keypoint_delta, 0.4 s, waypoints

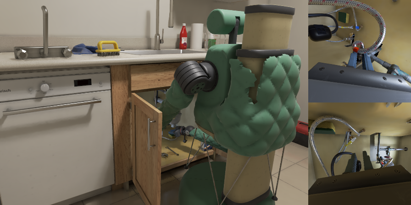R 154 787 1806, -69 32 65, -62 20 -76, 20. L -139 711 1864, 54 76 35, -66 64 -38, 16. Base. Camera 906, 0 28 96, 100 -1 0

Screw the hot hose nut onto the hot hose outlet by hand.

R500500500 L548475528407533444408569445 B500500500
